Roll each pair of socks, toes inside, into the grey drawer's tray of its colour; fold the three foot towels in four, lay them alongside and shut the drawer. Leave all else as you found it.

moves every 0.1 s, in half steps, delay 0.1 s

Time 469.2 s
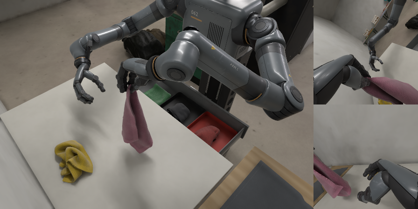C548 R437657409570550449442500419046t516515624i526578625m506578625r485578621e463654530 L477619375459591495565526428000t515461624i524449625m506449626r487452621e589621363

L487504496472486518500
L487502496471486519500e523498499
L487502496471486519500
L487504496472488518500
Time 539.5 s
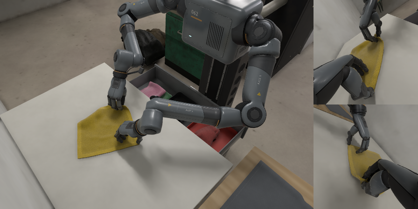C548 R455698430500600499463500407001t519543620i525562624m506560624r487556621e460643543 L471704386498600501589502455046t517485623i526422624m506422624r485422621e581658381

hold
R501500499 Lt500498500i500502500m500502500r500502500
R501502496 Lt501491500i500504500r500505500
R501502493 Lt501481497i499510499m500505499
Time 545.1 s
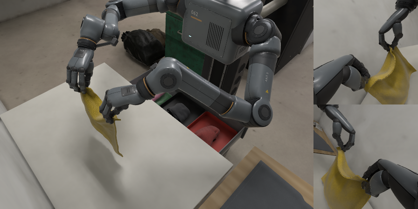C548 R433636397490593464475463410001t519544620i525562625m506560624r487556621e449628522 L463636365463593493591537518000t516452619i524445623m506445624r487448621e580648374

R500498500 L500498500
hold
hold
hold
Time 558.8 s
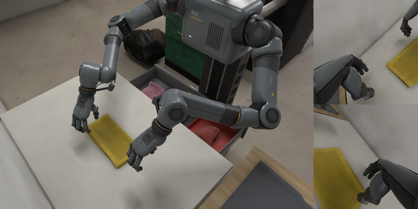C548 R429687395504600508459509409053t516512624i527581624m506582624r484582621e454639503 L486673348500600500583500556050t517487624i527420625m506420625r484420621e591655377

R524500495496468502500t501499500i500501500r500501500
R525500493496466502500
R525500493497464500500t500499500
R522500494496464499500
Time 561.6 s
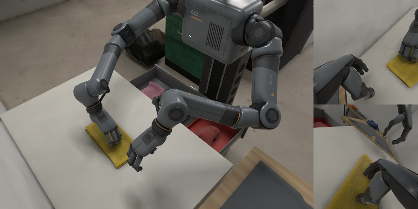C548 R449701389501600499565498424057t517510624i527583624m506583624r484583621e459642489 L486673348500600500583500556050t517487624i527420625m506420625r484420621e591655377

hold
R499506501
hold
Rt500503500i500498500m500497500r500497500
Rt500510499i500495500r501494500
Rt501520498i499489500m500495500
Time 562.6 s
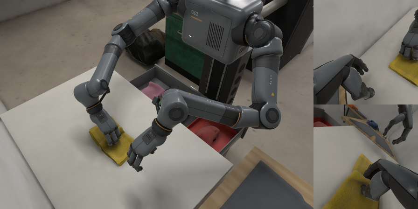C548 R449701389501600498566498424018t518537619i525568623m506574623r485575621e460642489 L486673348500600500583500556050t517487624i527420625m506420625r484420621e591655377

Rt499495502i500500501m500498500r500496500
Rt499487503i500505501m500502501r500502500
Rt499483504i501508502m500504502r500505500
Rt499484503i501509501m500505501
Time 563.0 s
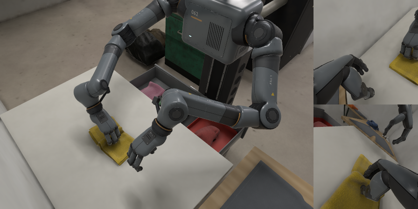C548 R449701389501600498565498424022t517530621i525567624m506571623r485571621e460642489 L486673348500600500583500556050t517487624i527420625m506420625r484420621e591655377

Rt499487502i501508501m500504501r500503500
Rt499491501i501506501m500504501
Rt500493501i500505501
Rt500501500i500499500m500499500r500497500
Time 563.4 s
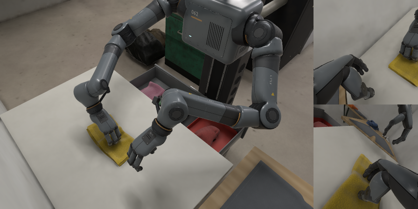C548 R449701389501600498565498424042t516517624i526576625m506575625r485575621e459642489 L486673348500600500583500556050t517487624i527420625m506420625r484420621e591655377

Rt501508499i500497499r500495500
Rt501519497i499491499m500495499
Rt502528493i499487497m500493498
Rt502525493i499487497m500493498r500498500
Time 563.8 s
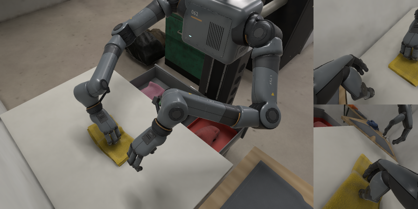C548 R449701389501600498565498424029t517527623i526571624m506573624r485571621e459642489 L486673348500600500583500556050t517487624i527420625m506420625r484420621e591655377

Rt502518494i499488497m500493499r500496500
Rt501509497m500494499r500496500
Rt501509497i499491498r500496500
Rt501511496i499490498m500495499r500496500
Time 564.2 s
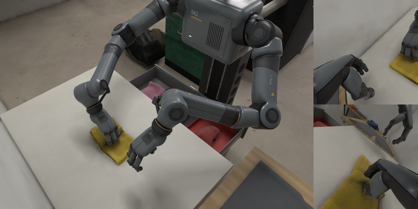C548 R449701389501600498565498424008t518541619i525564623m506567623r486567621e460642489 L486673348500600500583500556050t517487624i527420625m506420625r484420621e591655377

Rm500495500r500496500
Rt502512496i499490498m500495500
Rt502513495i499489497m500494499r500497500
Rt502514495i499488497m500494499r500497500
Ri499488496m500493498
R499504501t502515494r500498500
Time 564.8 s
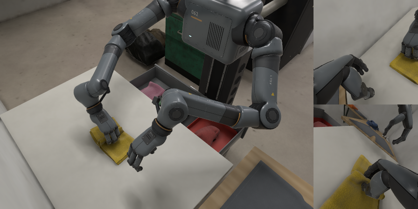C548 R449701389501600498565498424007t518541620i525563624m506564624r486561621e460642489 L486673348500600500583500556050t517487624i527420625m506420625r484420621e591655377

Ri499487496m500493498r500498500
hold
hold
Rt502516494
Ri499487496m500493498r500498500
hold
Rt502517493i499486495
Rm500492497
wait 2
R499498501e496492502
R499490501
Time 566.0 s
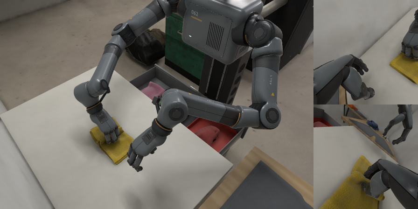C548 R450701389501600498565498424006t518541621i525563624m506563624r486559621e460642489 L486673348500600500583500556050t517487624i527420625m506420625r484420621e591655377

R499482501
R500474500
R500468500
R500466500
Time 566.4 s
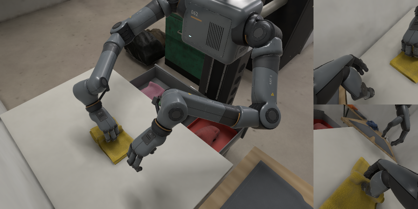C548 R449698390501600499565498424006t518541621i525563624m506563624r486558621e458640490 L486673348500600500583500556050t517487624i527420625m506420625r484420621e591655377

R499466499
R499470499
R500476500
R501484501 L500500500
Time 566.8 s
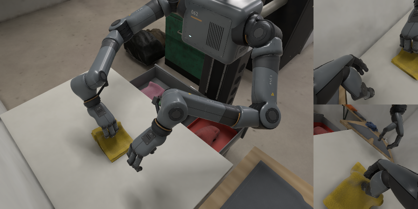C548 R449690389501600498565498424006t518541621i525563624m506563624r486558621e457638491 L486673348500600500583500556050t517487624i527420625m506420625r484420621e591655377

R500490500
hold
hold
hold
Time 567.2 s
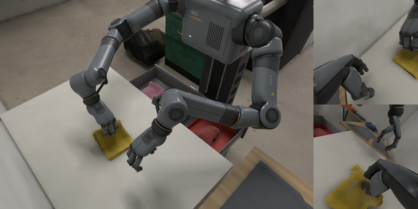C548 R449688389501600499565498424006t518541621i525563624m506563624r486558621e456637491 L486673348500600500583500556050t517487624i527420625m506420625r484420621e591655377

R501498501
R501490501 L503500503
R502478504500498500500 L506500505
R503466506499496499500 L506500508499502501500
R504458507499496499500 L507498510
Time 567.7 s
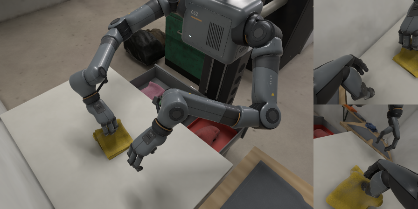C548 R449686390501600499566498425006t518541621i525563624m506563624r486558621e456637491 L487673349500600500583500556050t517487624i527420625m506420625r484420621e592655377

R506454508500494500500 L510498512
R507454510 L510500512500502500500
R509456511501496499500e489478509 L512500514
R507462512501496499500 L513500515500502500500
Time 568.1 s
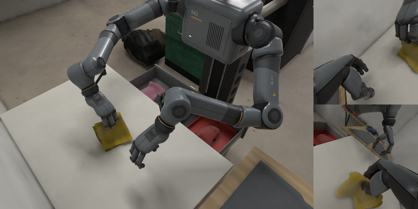C548 R451677392501600498568498427006t518541621i525563624m506563624r486558621e454634493 L489673351499600499583501555050t517487624i527420625m506420625r484420621e594656377

R509470514500496500500 L513500515
R510478515 L513500518499502501500
R508488521 L515500519
R508494527 L515500519500504500500
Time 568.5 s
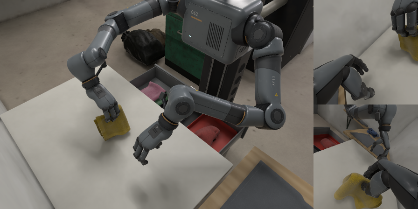C548 R453670395501600498570498429006t518541621i525563624m506563624r486558621e452631496 L491673354499600499584502554050t517487624i527420625m506420625r484420621e597657378

R507496534501500499500 L516498518500504500500
R504498542 L518498519499502501500
R502498551 L518500522499502501500
R501498558501500499500 L518500522499504501500
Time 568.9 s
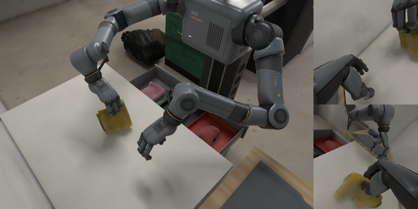C548 R454669402501600499570498429006t518541621i525563624m506563624r486558621e451631504 L495673358498600498585503552050t517487624i527420625m506420625r484420621e601658379

R501496566 L518500522
R500496571 L518500522500502500500
R498498575 L519500523500504500500
R498498578503500497500 L519500523500504503500
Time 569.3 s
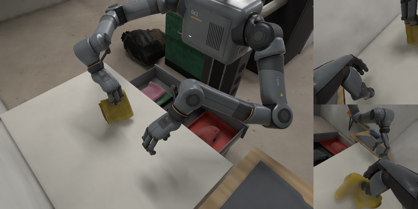C548 R454668416501600499570498429006t518541621i525563624m506563624r486558621e450631518 L499673363497600498586504550050t517487624i527420625m506420625r484420621e605660381

R497498582e507478575 L519500523500504503500
R497498585504500498500 L519500523
R497498588 L519500523500502500500
R497498588 L519500523499504501500
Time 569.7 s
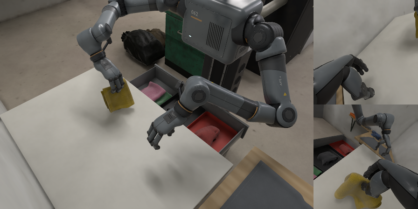C548 R453668433502600501570499429006t518541621i525563624m506562624r486558621e452627535 L503673368495600498588505548050t517487624i527420625m506420625r484420621e610661383

R497498588 L518498522
R497498588504498498500 L519500523500502500500
R497498585 L519500523500504500500
R497500582503500497500 L518500522499504501500
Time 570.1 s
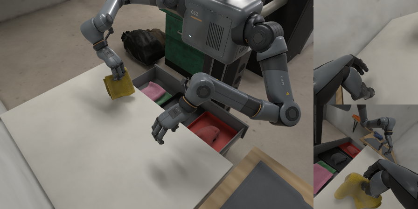C548 R453668453502600502570500429006t518541621i525563624m506562624r486558621e457618552 L507673373494600497589506546051t517487624i527420625m506420625r484420621e615661385

R500500579 L518500522
R503498576503500497500e539406537 L518500522500502500500
R504498572 L518500522500504500500e523496505
R504500566504500498500 L518500519499504501500
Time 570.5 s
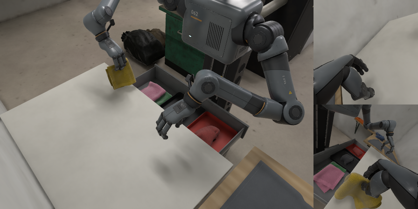C548 R453668470504600503570499429006t518541621i525563624m506562624r486558621e465601562 L510673378493600497589507544051t517487624i527420625m506420625r484420621e619662387

R505500562 L516502518
R508502562 L513500518500504503500e513508515
R509504563503500497500 L512500519e493548551
R509506563 L513500518e465588596
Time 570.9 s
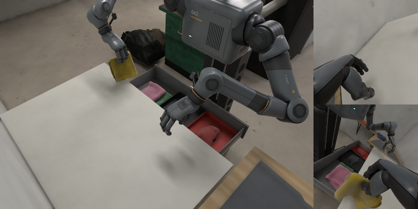C548 R454668484504600504570500429006t518541621i525563624m506562624r486558621e474579561 L514673382492600496590509542051t517487624i527420625m506420625r484420621e624662389

R509510563503500497500e530470503 L513500515499502501500e441600631
R511512562503500497500e526488513 L515500514e424588648
R512512558503500497500e523490513 L515502514e420560641
R512512555504500496500e520490511 L513502512e424534626
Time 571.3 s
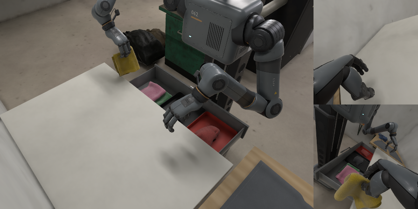C548 R457670497506600505570500429006t518541621i525563624m506562624r486558621e481571561 L517673386490599496591511540051t517487624i527420625m506420625r484420621e613681415

R513512548e516496509 L510502510e431516606
R511512541504498498500e515498511 L509502508500502497500e439504588
R507510534e512500508 L507502510e449496572
R504506525e509500505 L506500508e460494561
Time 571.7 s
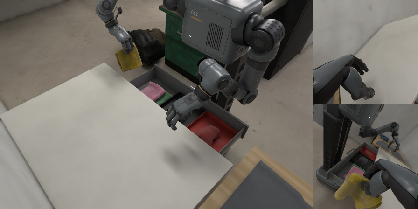C548 R459673508508599507570500429006t518541621i525563624m506562624r486558621e485570563 L519673388490599496591510539051t517487624i527420625m506420625r484420621e598686439

R505504513501500499500 Le476496535
R503500503
L501502499500500500500
hold
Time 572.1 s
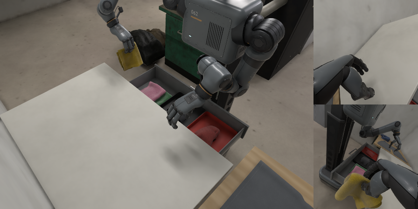C548 R460674511509599508570500429006t518541621i525563624m506562624r486558621e486570564 L520673390491600496592510539051t517487624i527420625m506420625r484420621e593685447

R500500500
Rr500499500
hold
hold
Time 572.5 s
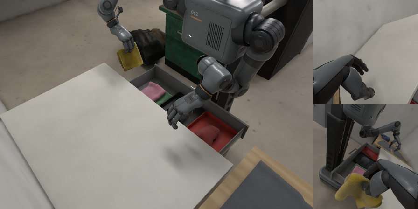C548 R460674511509599509570500429006t518541621i525563624m506562624r486558621e486570564 L520673389491599496592510539051t517487624i527420625m506420625r484420621e593685447

hold
hold
hold
Ri499485495
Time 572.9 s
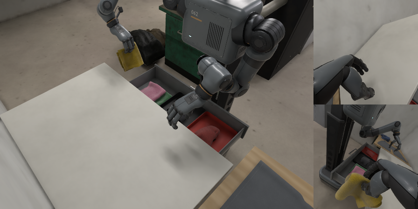C548 R460674511509599509570500429006t518541621i525563624m506562624r487557621e486570564 L520673389491599496592510539051t517487624i527420625m506420625r484420621e593685447

hold
hold
hold
Rt502518493
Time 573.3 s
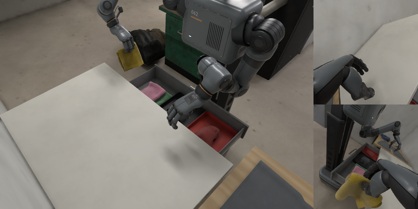C548 R460674511509599509570500429006t518540621i525562625m506562624r487557621e486570564 L520673389491599496592510539051t517487624i527420625m506420625r484420621e593685447

hold
hold
Rt502518492m500492497r500499500
hold
R501504501
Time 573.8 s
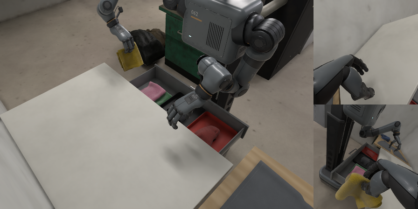C548 R460674511509599509570500429005t518541621i525563625m506563624r487557621e486570564 L520673389491599496592510539051t517487624i527420625m506420625r484420621e593685447

R502514504
R502526507
R502536507501500499500
R500540508
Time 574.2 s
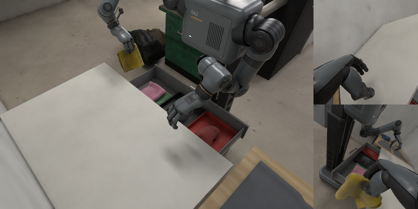C548 R460677512509599508570500429005t518541621i525563625m506562624r487557621e485571564 L520673389491599496592510539051t517487624i527420625m506420625r484420621e593685447

R502544510501500499500
R503546508501500499500
R504546507
R503540506501500499500
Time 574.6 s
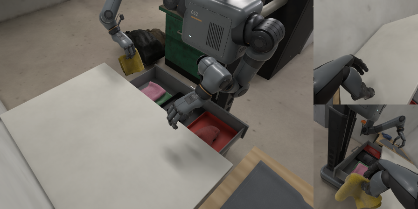C548 R460687514510599510570500429005t518541621i525563625m506562624r487557621e480576565 L520673389491599496592510539051t517487624i527420625m506420625r484420621e593685447

R502534504
R503526500
R505518494501500501500
R512514487
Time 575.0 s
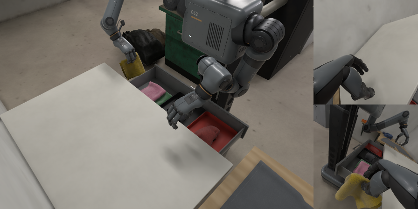C548 R461694515511599510570499429005t518541621i525563625m506562624r487557621e476582565 L520673389491599496592510539051t517487624i527420625m506420625r484420621e593685447

R520512478503500503500
R524510471
R529508466502500504500
R531508464502498504500
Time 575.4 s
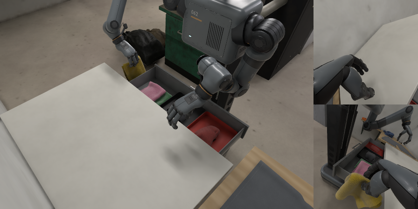C548 R464697510510599512570502429005t518541621i525563625m506562624r487557621e475584565 L520673389491599496592510539051t517487624i527420625m506420625r484420621e593685447

R531508464503498503500
R529510466503500503500
R527512468i499484495
R527512471501500501500
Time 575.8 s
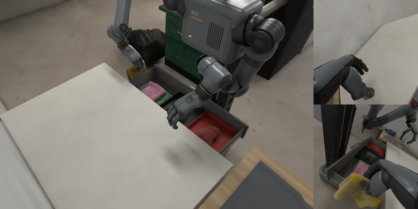C548 R471700503507599514570505429005t518541621i525563625m506562624r487557621e473587565 L520673389491599496592510539051t517487624i527420625m506420625r484420621e593685447

R526512472
R527512471501500501500t502519492m500492497
R527514468502500504500
R526514469i499484494r500499499
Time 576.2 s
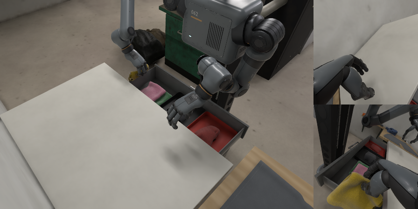C548 R476702497506599516570507429005t518540622i525562625m506562624r487557621e470592565 L520673389491599496592510539051t517487624i527420625m506420625r484420621e593685447

R527512471501500501500m500492497
R527512471503500503500
R527512471503498503500e493552504
R529512472503498503500e505574518
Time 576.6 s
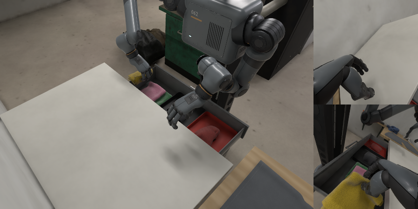C548 R482705490504598518570510429005t518540622i525562625m506562624r487556621e468599564 L520673389491599496592510539051t517487624i527420625m506420625r484420621e593685447

R530512471504498504500t502520491m500492497e527620533
R529512466504500507500e552658541
R524512468504502507500e563660523 L500498500
R526512469504502507500e551624501
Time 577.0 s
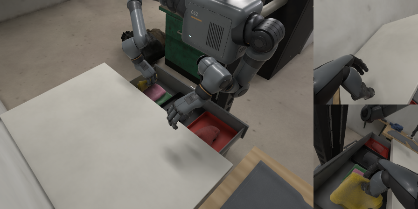C548 R488708484501598521570514430005t518540622i525562625m506561624r487556621e473624570 L520673389491600496592510539051t517487624i527420625m506420625r484420621e593685447

R524512471504500507500e525580482
R523512472
R520514478
R518516484
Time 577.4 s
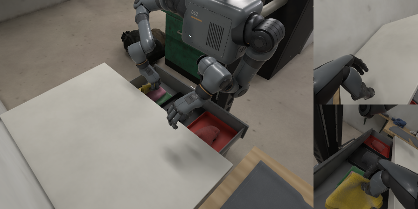C548 R493711478497597524569520430005t518540622i525562625m506561624r487556621e480644569 L520673389491599496592510539051t517487624i527420625m506420625r484420621e593685447

R514516485
R512514487
R508514491
R507514496
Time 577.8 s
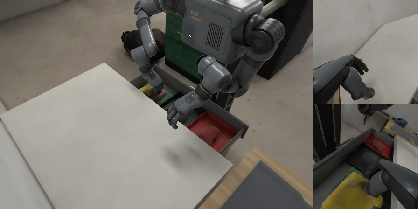C548 R496714475497597524569520430005t518540622i525562625m506561624r487556621e480649566 L520673389491599496592510539051t517487624i527420625m506420625r484420621e593685447

R506514497
R503512497
R501510499
R501508499
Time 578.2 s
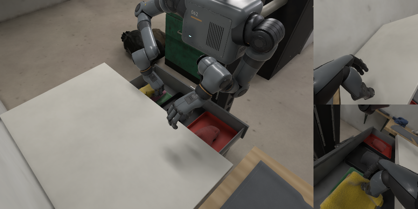C548 R497717474497597524569519430005t518540622i525562625m506561624r487556621e481651565 L520673389491599496592510539051t517487624i527420625m506420625r484420621e593685447

hold
hold
R500500500
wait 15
R501502499504500504500
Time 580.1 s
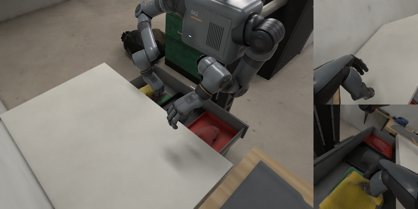C548 R497719474497597524569519430005t518540622i525562625m506561624r487556621e481651564 L520673389491599496592510539051t517487624i527420625m506420625r484420621e593685447

R504506496507500507500
R505506494507500507500
R505504494506500505500
hold
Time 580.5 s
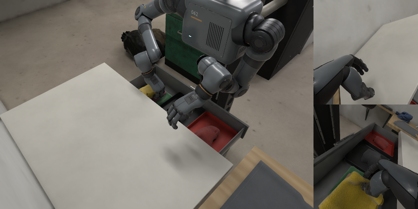C548 R497720473493596528568526431005t518540622i525562625m506561624r487556621e481654562 L520673389491599496592510539051t517487624i527420625m506420625r484420621e593685447

R503500497
R503500497t501514495i499488496m500494498r500501500
R504498496t500501499i500495498m500498499r500505500
R504498496t499488502i500505500m500505500r499510500
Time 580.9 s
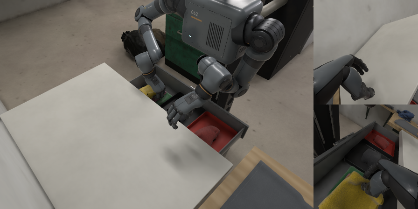C548 R498720472492595529567527431006t518540622i525562625m506561625r487556621e481655561 L520673389491599496592510539051t517487624i527420625m506420625r484420621e593685447

R506498497t499491502i500501500m500501500r499506500
R507496496t499486501i501506500m500507500r499508500
R507494493t500494500i500502500m500502500r500502500
R505494491t500492500i501507500m500507500r499507500
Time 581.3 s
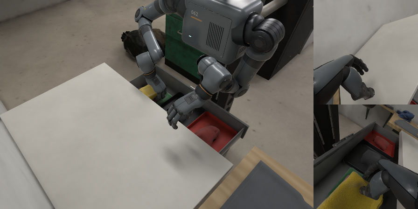C548 R499719471492595529568527431022t517527624i525566625m506566625r486565621e481656560 L520673389491599496592510539051t517487624i527420625m506420625r484420621e593685447

R507492490t500499500i500501500m500501500r500502500
R508490488t500495500i501506500m500506500r499507500
R508490488t500499500i500501500m500501500r500502500
R509488487t500494500i501507500m500507500r499507500
